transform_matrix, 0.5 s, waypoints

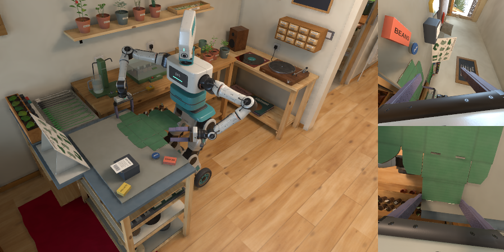R 454 -268 24, 0 0 -100, 100 -2 0, 121. L 438 284 168, 74 -67 -6, 29 23 93, 128. Base. Camera 1265 1284 1307, -54 -55 -63, -74 67 5
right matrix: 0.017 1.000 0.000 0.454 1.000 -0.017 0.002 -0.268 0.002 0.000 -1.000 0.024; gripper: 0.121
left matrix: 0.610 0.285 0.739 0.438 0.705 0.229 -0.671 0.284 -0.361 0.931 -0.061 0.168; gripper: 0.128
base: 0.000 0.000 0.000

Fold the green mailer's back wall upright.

right matrix: 0.016 1.000 -0.001 0.453 1.000 -0.016 0.005 -0.268 0.005 -0.001 -1.000 0.020; gripper: 0.108
left matrix: 0.828 0.101 0.552 0.388 0.550 0.051 -0.834 0.222 -0.112 0.994 -0.014 0.139
